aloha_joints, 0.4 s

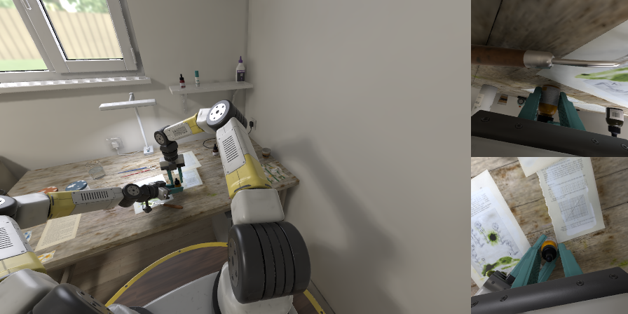R joints 12 66 43 73 -55 64 -134, 716 -40 67, 0 0 -100, -8 -100 0, 36. L joints 40 82 52 99 -37 -2 -55, 715 -39 20, 47 -73 -50, 84 54 0, 32. Camera -52 -36 663, 77 -34 -54, -40 -92 0
[0.696, 1.424, 0.912, 1.728, -0.650, -0.027, -0.952, 0.29, 0.213, 1.149, 0.748, 1.272, -0.960, 1.124, -2.339, 0.32]

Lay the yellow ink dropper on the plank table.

[0.695, 1.424, 0.911, 1.727, -0.650, -0.027, -0.952, 0.20, 0.171, 1.120, 0.659, 1.267, -0.874, 1.086, -1.883, 0.32]
